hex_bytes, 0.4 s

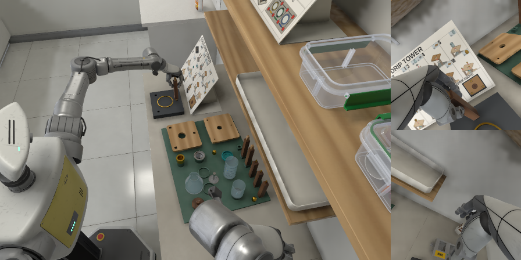R 146 671 174, 0 100 0, 100 0 1, 104, tips 9 -10 133, 25 112 135, 7 113 135, -11 113 131. L -109 1046 1163, 3 100 -1, -97 3 -22, 17, tips 16 -33 134, 25 -67 135, 7 -66 135, -11 -46 60. Base. Camera 1200, 0 78 62, 100 0 0

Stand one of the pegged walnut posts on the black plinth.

8008008008008008000008008008008008008008008008008008008007FD7F985D8097B182FFB1800800800800800800800800800800800800800800800
